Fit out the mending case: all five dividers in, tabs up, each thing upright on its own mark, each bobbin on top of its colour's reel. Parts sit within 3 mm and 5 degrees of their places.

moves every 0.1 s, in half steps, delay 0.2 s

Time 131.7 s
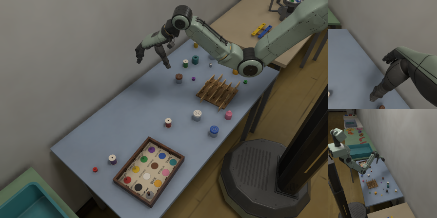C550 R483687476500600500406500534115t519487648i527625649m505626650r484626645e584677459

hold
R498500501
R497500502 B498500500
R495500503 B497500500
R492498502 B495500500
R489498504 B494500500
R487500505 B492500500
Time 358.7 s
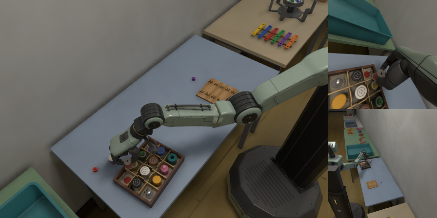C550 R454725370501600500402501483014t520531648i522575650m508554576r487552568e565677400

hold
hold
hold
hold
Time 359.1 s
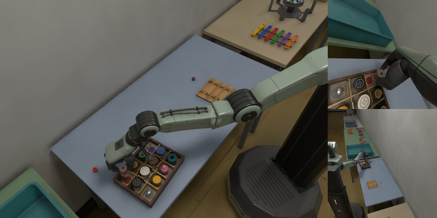C550 R452727368500600500402500483014t520531648i522575650m508554576r487552568e565675399

R498506501
R497510502501500502500
R498510501
R500510500
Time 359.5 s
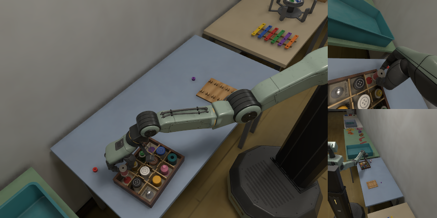C550 R452728368500600500402500483014t520531648i522575650m508554576r487552568e565675399

R500506500
R500502500
hold
hold
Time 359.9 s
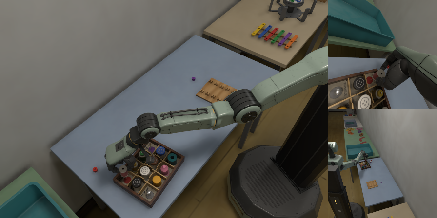C550 R452729368499600500402499483014t520531648i522575650m508554576r487552568e565676399

R500500500
hold
R500502500
R500514500
R500528500
R502538499
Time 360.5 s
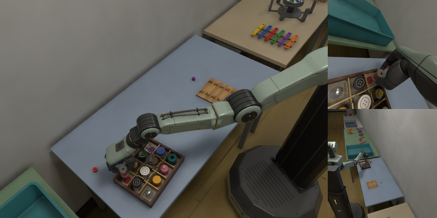C550 R452731368499600500402499483014t520531648i522575650m508554576r487552568e565676399

R500540500
R500538500
R500532500500500500500
R500522500
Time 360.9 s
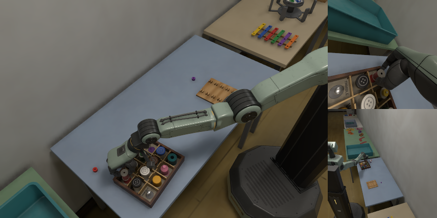C550 R452739368499600500402499483014t520531648i522575650m508554576r487552568e564675399

R500512500
R500506500
R500504500
Rt502511498
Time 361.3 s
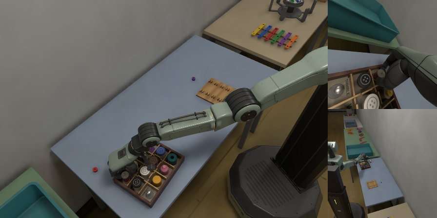C550 R452743368499600500402499483014t520531648i522575650m508554576r487552568e564674399

hold
hold
Rt500505499i500495499
Rt499500500i500499500
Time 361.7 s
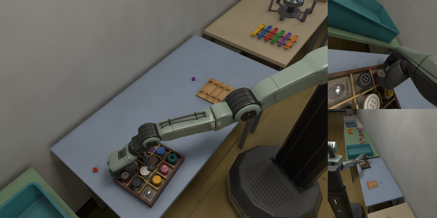C550 R452743368499600500402499483014t521532648i522575650m508554576r487552568e564674399

Rt499499500i500501500
hold
Rt500499500i500501500
R501498502t500499500
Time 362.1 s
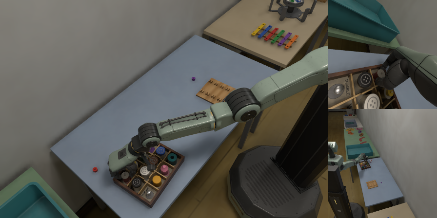C550 R452743368499600500402499483016t520530648i521576650m508554576r487552568e564674399

R501490502t500495500i499505500m500500501r500500501
R503478501t500492500i499511500m500501504r500498505
R504468503t500492500i499511499m500500507r500499506
R507466508t500496500m500500507r500499506
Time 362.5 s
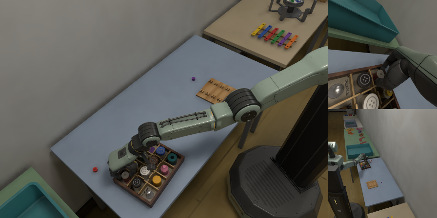C550 R452741368499600500402499483023t520526648i521581650m508554577r487551569e564675399

R515466524i499503500m500500507r500499506
R526470538t499501500m500499506r500498505
R535476551m500499505r500499504
R544486563t500501500m500500502
